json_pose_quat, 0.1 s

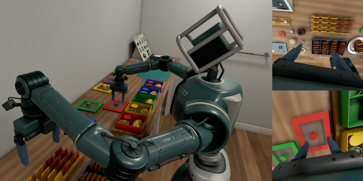R 544 -375 54, 1 1 -100, -100 0 -1, 60. L 498 421 279, 1 0 -100, -18 -98 0, 102. Base. Camera 127 818 714, 22 -88 -42, -96 -27 8
{"right": {"position": [0.544, -0.375, 0.054], "rotation": [0.004, -0.708, 0.706, 0.000], "gripper": 0.060}, "left": {"position": [0.498, 0.421, 0.279], "rotation": [0.000, 0.996, -0.089, 0.003], "gripper": 0.102}, "base": [0.000, 0.000, 0.000]}

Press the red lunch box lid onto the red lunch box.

{"right": {"position": [0.551, -0.378, 0.050], "gripper": 0.042}}
